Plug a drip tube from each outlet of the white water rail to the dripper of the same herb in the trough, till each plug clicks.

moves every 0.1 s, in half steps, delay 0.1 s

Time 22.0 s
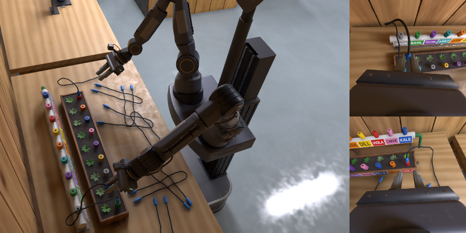C550 R447792547430564469459500591029e527695592 L472785395433573488478496597013e569699435

R528468569526494462500 L398488511490524521500e459544458
R510490587535494449500 L394500513497528508500
R494522604537494445500 L407518515499532503500
R486550606535492445500 L434532511498528501500
R484570602531490446500 L461538506500520500500
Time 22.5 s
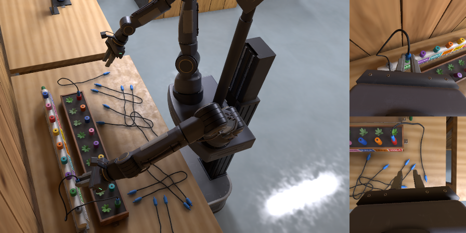C550 R451790568463592487452493588029e539692591 L446785398422562502503500600013e558711425

R485580590528492453500 L485532501501510502500
R488590582528492453500 L498516501
R492590569526492453500 L502504499
R496582551521492458500
R498568532517494467500
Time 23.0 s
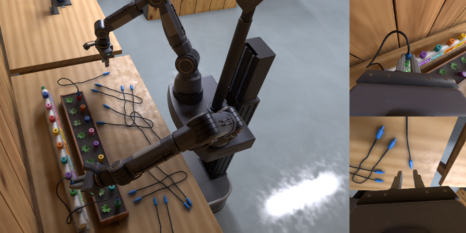C550 R448813590508599509443497582029e508705595 L442791399422562508510500599013e553718420

R501552515509496482500e445542483
R504536507505498493500e467524483
R501516502e486510489
R502502499500500500500
R502498499
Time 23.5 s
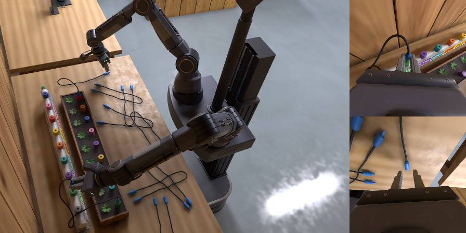C550 R448823594521597516441500581029e495715592 L442791399422562508510500599013e553718420

hold
R503506501 L502504499
R503522501 L499518498
R503534501 L499528498
R502538499 L501526497
R502532499 L504520498
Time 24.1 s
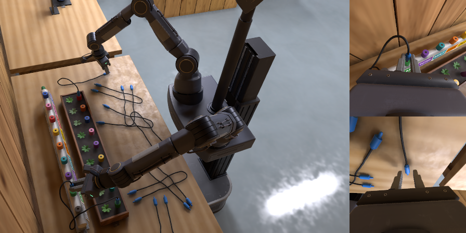C550 R448829594521596516441500581029e493718592 L442795399422562508510500599013e552721419

R502522499 L504520500
R503510501 L503524501501500497500
R502504499 L504534500499500494500
R502502499500500500471 L504540500500502491500
L506548499499502489500
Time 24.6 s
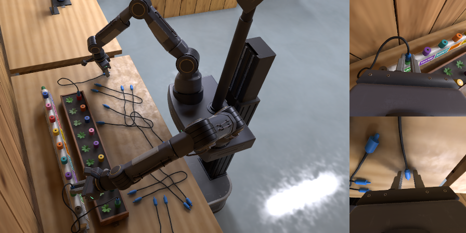C550 R448833594521597515441500581029e490720591 L442799398422562507510501599013e552723417

L507548501499500489500
L509546500
L507542501
L506528499501500493500
L504516500501500497500
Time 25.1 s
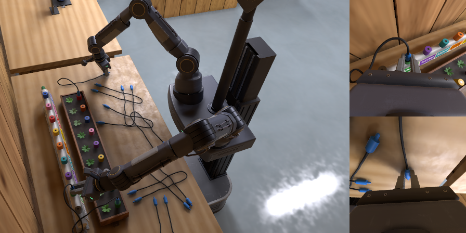C550 R448833594521597515441500580014e490721591 L442800398422562508510501599013e551724417

L503504501500500500500
L503496501501500502500
L503494501
hold
hold
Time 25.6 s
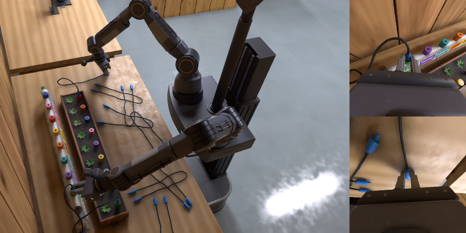C550 R448833594521596516441500581014e490721591 L442800398422562508510500599013e552723417

R499478498497500504500 L501496502500500500516
R497452490494500510500 L501500502
R493430477484500521500 L503500501
R487418460473498536500 L504498500
R478414439465500547500 L506496499
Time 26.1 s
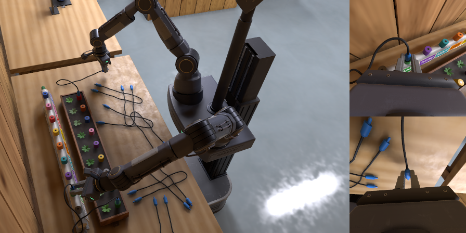C550 R446822590509599507440500580014e497713593 L442800398422562508510500599025e552723417

R469412420460500554500 L511492499
R463418409461502556500 L523482497
R461424399463502555500 L538470496
R460432393464504554500 L556452496
R457440392465504551500 L570442496497504499500
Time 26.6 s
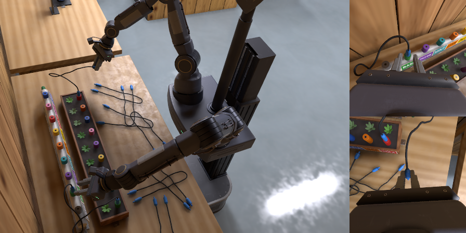C550 R436800566460588474442497581014e519700596 L448794398422562508510500599029e556719417

R457448392467504550500 L568448497486518498500
R454454386465504551500 L563456500470534497500
R455460388466506548500e436560541 L552472501461546497500
R454462386465506547500e413572523 L544480503454554498500
R456468381468504543500 L542490504455558500500
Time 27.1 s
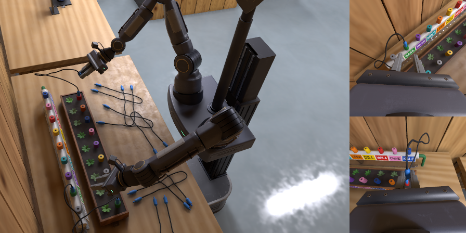C550 R424787536425550456448497585014e514706603 L465783397426566514537523590029e571709419

R455476384471506537500 L543492505454560503500
R456482386482506522500 L543498505455560505500
R460488388492506511500 L544500507458560505500
R460498388497506504500 L547504508459562507500
R461508395500506500500 L545510509462562508500e523510484
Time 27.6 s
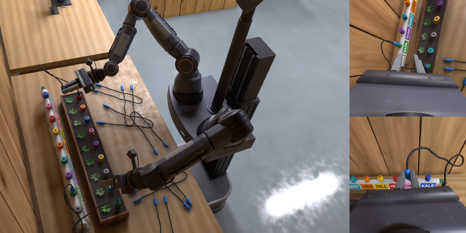C550 R411782505414523454453500588014e489724594 L476782398434571525574555539029e578709418

R467520407500506500500 L545514509462562508500e522512482
R474528426500508500500 L547516510461564511500
R484534454 L548518512464564513500
R492532475500502500500 L548520512465564515500
R497520490 L547524510468564516500
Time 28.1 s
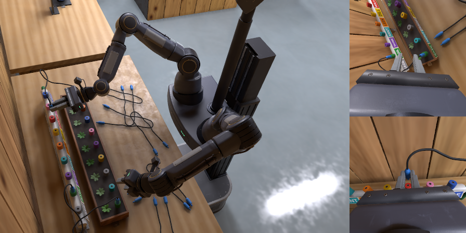C550 R403789486411523460459500591014e477733573 L489787400444575535570565472029e585711414

L547528510468566516500
L547530510471566517500
L548530512472568521500
L546532511473566522500
L546534511473566522500
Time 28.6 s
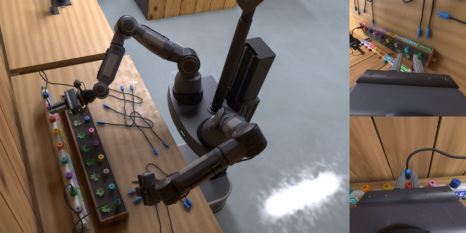C550 R402790485411523460459500591014e476736572 L502795403455577545523558422029e590715410

L545536509476566523500
L545538509479568526500
L540538509480568528500
L538536508482566527500e515538472
L538538508483566529500
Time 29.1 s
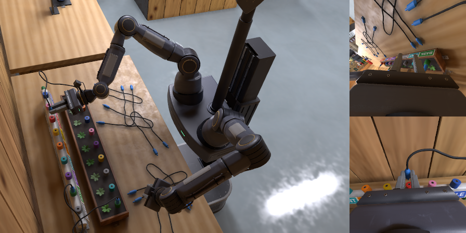C550 R402790485411523460459500591014e476736572 L513805405468578553458539418029e594722404

L534538505486566530500
L528536506488566530500
L525536505489564532500
L519532506492556529500
L513526504494546523500
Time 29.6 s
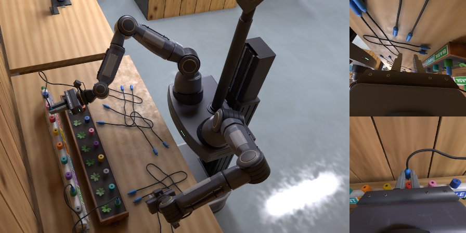C550 R402791485411523460459500591014e476736572 L521816406480577561410511457029e597734397

L508526503496530515500
L508528503497514508500
L505516502499504503500
hold
hold
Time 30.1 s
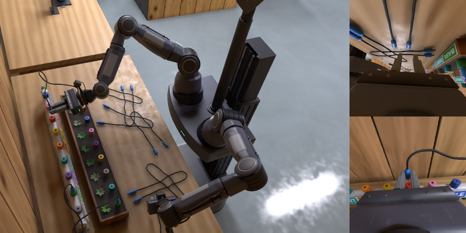C550 R402790485411523460459500591014e476736572 L523822406485577562403501476029e597741394

hold
hold
hold
R502498504 L500498504
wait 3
R499514503 L502518504
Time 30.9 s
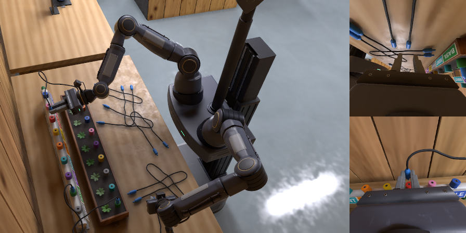C550 R402790485411523460459500591014e476736572 L523822406485577562403501475029e597740394

R499528503 L500536504499502503500
R499528503 L498540505
R501522502 L499534503
R501520502 L501524502
R503524501 L503514501
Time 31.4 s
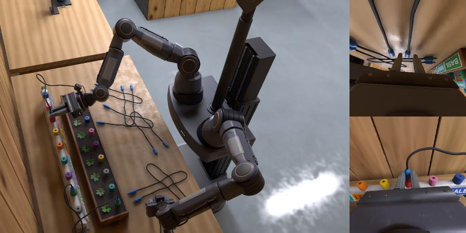C550 R402797485411523460459500591014e474740571 L522831407484577562403500476029e596745392

R504534503502500495500 L503506501
R504546504505500488500 L501502502500500500471
R504554504506500486500
R505562506505500484500
R505560506
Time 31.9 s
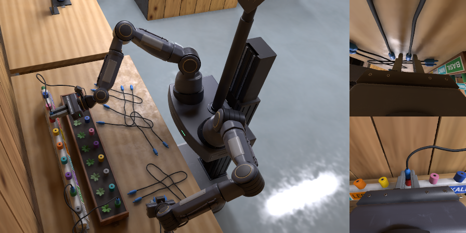C550 R402799485411522461459500591014e473743571 L523832407485576563403500476019e595747391

R507552505506498486500
R504538504505498488500
R504522504503498492500
R502508504501500497500
R502496504
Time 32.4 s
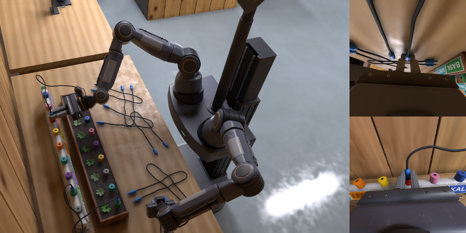C550 R402799485411522460459500591014e473743571 L523832407485576563403500476013e595747391

R502494504500500500500 L498500501
hold
R502492504
R502492504500500500500
hold
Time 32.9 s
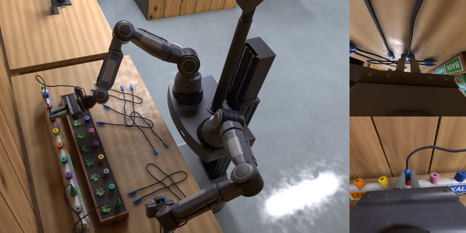C550 R402799485411523460459500591014e473743571 L522832407485576563403500476013e595747392

hold
R502496504499500503516 L504486487497500499500
R501500502 L508468467493500499500
R502500504500500500500 L508446453480500496500
L503434447467500492500
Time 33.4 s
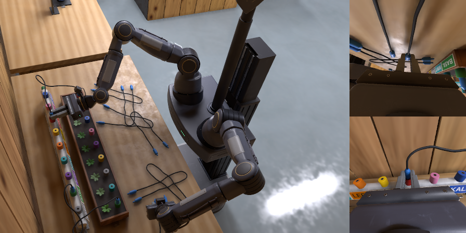C550 R402799485411523460459500591014e473743571 L523828402485579559403499476013e596744392

R504498504 L492426453448500486500e480412541
R510496506e504492498 L480428465436500483500
R527492513e507482505 L470434479431500483500
R547486521 L460438491429500484500
R566480534 L452448506429502484500
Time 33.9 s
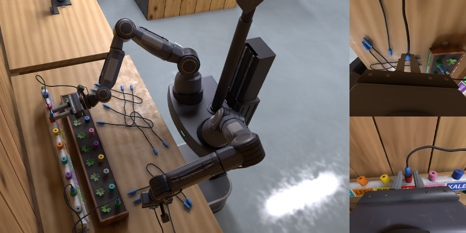C550 R406798487411523460459500591030e474740572 L518809391497599510403500477013e590721405

R581474542498502496500 L445454516429502484500
R590472551490506480500 L441462525429502484500
R598472556480512461496 L435468530429502484500
R600480566475518445500 L429474538428502482500e371524538
R602490570472524436492 L426480544434502484500e364540546
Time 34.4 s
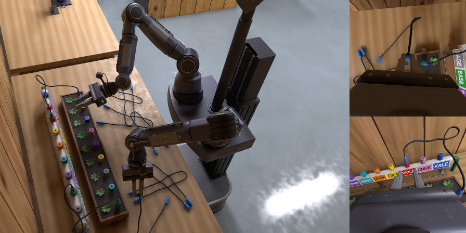C550 R430792499415537462466517593030e483726583 L502799397511584446402499479013e567711419

R607502574473530433500 L416492556453504490500e376548551
R608512578475534437497 L412504562475506495500e397550549
R609520579478538439500 L424520554490506498500e421548539
R608526578482540442500 L442534540
R608534578486542445500 L465540524501504502500
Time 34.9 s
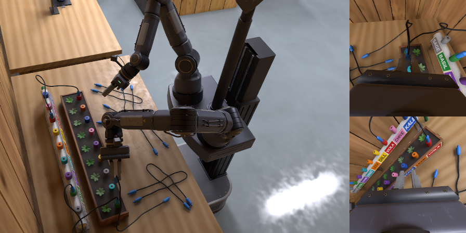C550 R459795521438573473515546588019e510705595 L480800412514562423402500483013e537723431

R604542578489544447500 L486536512
R606552577493550445500 L497522504
R601558572495554446500
R595564569500558446500 L502500499
R584566561506558450500
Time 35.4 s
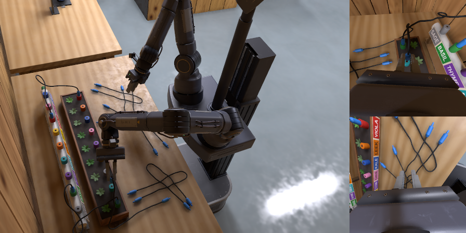C550 R487808541470595488571531563019e531695595 L477806414512563423401499484013e531729434

R563558545508550458500
R544550529510542466500e421542522
R527542518507528479500
R515536508504514489500
R508520503
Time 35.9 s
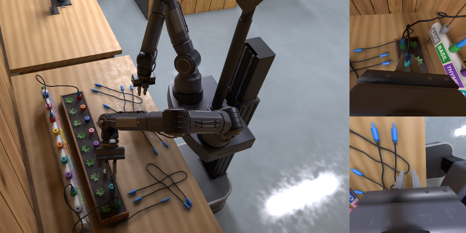C550 R499822550498600499594502533019e515703599 L476806414512563423401499484013e532729434

hold
R502498499500500500500
hold
hold
hold
L502500499
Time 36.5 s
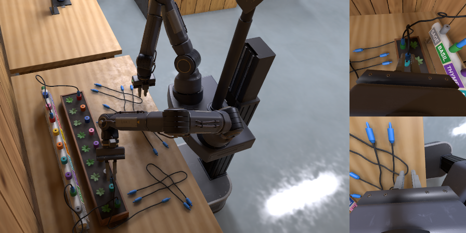C550 R500824550500600500595500531019e512705599 L476806414512563423401499484013e532729434

R502500499 L504500498
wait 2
R502498499 L502498499
hold
R502508499 L502506499
R504524500502498499500 L502518499
R503536501502496499500 L501526497
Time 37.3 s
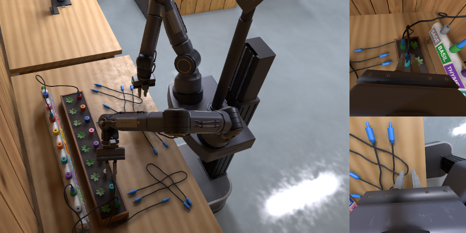C550 R500825550500600500595500531019e511706599 L477807414512563423401499484013e531729434

R502536499 L502524499
R502526499 L503520501
R503516501 L503520501
R503508501 L503524501503500501500
R502504499 L501536502507500501500
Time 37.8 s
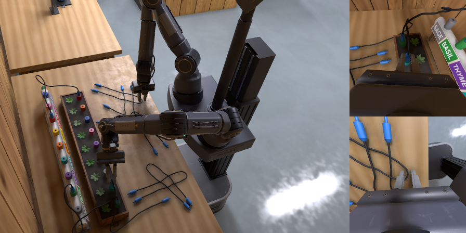C550 R500833550500600500595500533019e501713598 L477813414512562423401499484013e529732434

R500500500500500500488 L501542502512500501500e496524484
L502548504513502500500
L500546504
R500500496
L502538504512502501500
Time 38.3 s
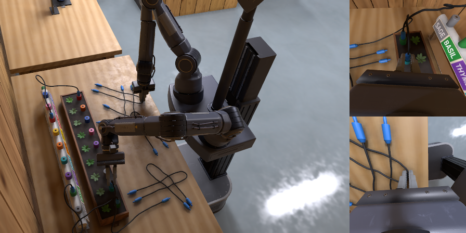C550 R500834551500600500595500533006e500714598 L477815414512563423401499483013e528735433

L501524502509502500500
L503512501506502499500
L502500499502502499500
L502496499
L502494499
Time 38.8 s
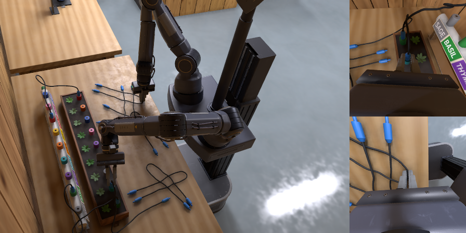C550 R500834550500600500595499533005e500714598 L477815414513562423401500484013e529734433

hold
hold
L502494499498500501500
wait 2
R504500503
hold
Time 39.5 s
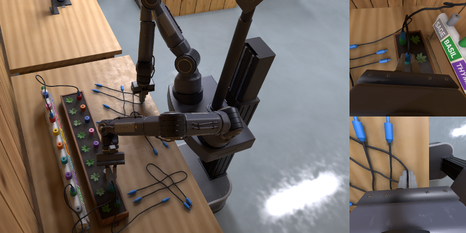C550 R500834550500600500595500533005e500713598 L477815414512563424401500484013e529733433

hold
hold
R500480500 L502496499498500501516
R497458499 L502498499500500500500
R494436501
R488418504e593444507 L502500504
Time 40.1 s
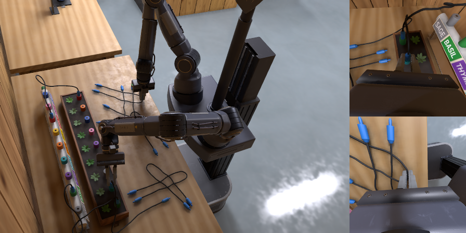C550 R500829550500600500595500533005e505709598 L476815413512563424401500484022e529733433

R483404506e611442498 L503500505
R475394508500500500500 L502494508
R464392509 L502480517
R453398513 L505468527503500496500
R439406517 L514462529514504484500
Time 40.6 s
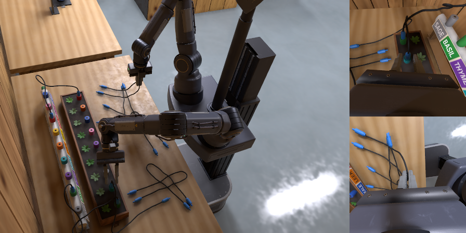C550 R493803552500600500595500532005e536693594 L476813415512563424401500484029e529732434

R429412520 L525464523528510470500e523480484
R428414521500496500500 L542470512538514461500e533484468
R430410522500492500500 L559478502546518454500e541486457
R442402518501486502500 L572488493550520457500e551486450
R457396513501478502500 L582496486554522460500e557490444
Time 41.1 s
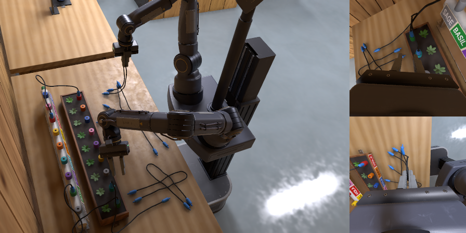C550 R474778557500600500593500536005e540692591 L485804420526576441405531499029e536727429

R479392506502470499500 L589504480555524466500e563496444
R486392503502464499500 L591510477556524470500e568500444
R460410505501460502500 L593514476558524473500e566508444
R422434510501456502500 L593520476560526477500
R397468514502456499500 L588526478562526480500
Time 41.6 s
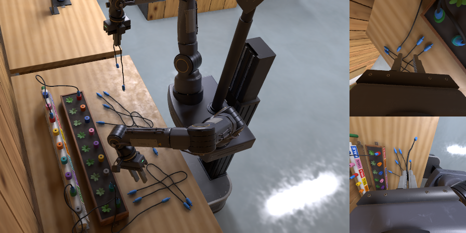C550 R465750559499600500579500561005e535693594 L509806415543587477423549541029e554725413

R387492516502454499500 L580528482563526484500
R387510516500454500500 L572532486563526488500
R393522518501456502500 L562534489562524494500
R407546524501460502500 L545534491555520499500
R431570532501462502500 L531532495547516501500
